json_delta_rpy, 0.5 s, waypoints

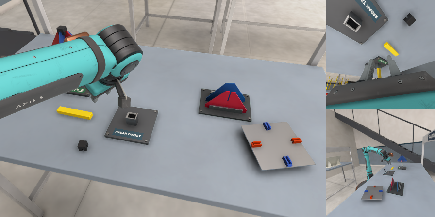R 467 -320 125, 42 31 -86, -59 81 0, 36. Base. Camera -31 -393 557, 67 -16 -72, -22 -98 1

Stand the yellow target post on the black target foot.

{"arm": {"position": {"x": 22.0, "y": 64.7, "z": -37.7}, "rotation": {"roll": -18.7, "pitch": 23.3, "yaw": 11.6}, "grip": 0.42}, "base": {"forward": -0.1, "left": -0.1, "turn_left": 0.0}}
